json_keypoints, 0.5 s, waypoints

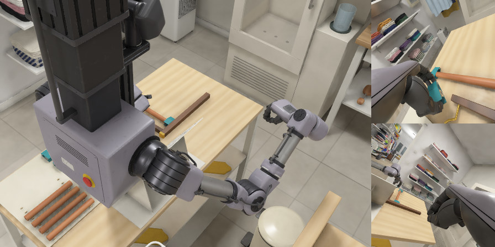R 601 -248 1143, 17 47 -86, 29 81 50, 0, tips 15 41 124, 21 51 125, 5 49 125, -12 41 60, -27 39 55. L 501 369 880, 2 5 -100, -64 -77 -5, 46, tips 15 -17 124, 23 -78 125, 5 -78 125, -12 -42 57, -28 -39 52. Base. Camera -467 -627 2231, 56 40 -73, 62 -78 5
{"right": {"points": [580.6, -305.0, 1246.3, 598.5, -256.6, 1137.5, 604.4, -240.3, 1147.6], "thumb": [14.9, 41.1, 124.1], "index": [20.8, 51.4, 125.3], "middle": [5.0, 48.7, 124.7], "ring": [-11.6, 41.5, 60.0], "little": [-27.3, 38.6, 55.1]}, "left": {"points": [498.1, 363.0, 999.6, 479.8, 343.6, 878.0, 522.0, 394.2, 881.5], "thumb": [15.3, -17.1, 124.0], "index": [23.3, -78.0, 125.4], "middle": [5.0, -78.1, 125.3], "ring": [-11.6, -41.6, 57.4], "little": [-27.5, -39.2, 52.4]}, "base": [0.0, 0.0, 0.000]}

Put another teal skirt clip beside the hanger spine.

{"right": {"points": [580.8, -304.9, 1246.4, 598.7, -256.5, 1137.6, 604.6, -240.1, 1147.7], "thumb": [15.9, 43.9, 122.9], "index": [20.8, 49.0, 124.3], "middle": [5.0, 48.0, 124.4], "ring": [-11.6, 41.2, 59.5], "little": [-27.4, 38.6, 55.1]}, "left": {"points": [594.1, 283.7, 999.7, 578.0, 277.5, 878.3, 626.7, 292.4, 881.8], "thumb": [15.3, -23.0, 123.8], "index": [23.3, -73.5, 124.6], "middle": [5.0, -73.6, 124.4], "ring": [-11.4, -40.8, 58.2], "little": [-27.1, -38.5, 52.9]}, "base": [0.0, 0.2, 0.000]}
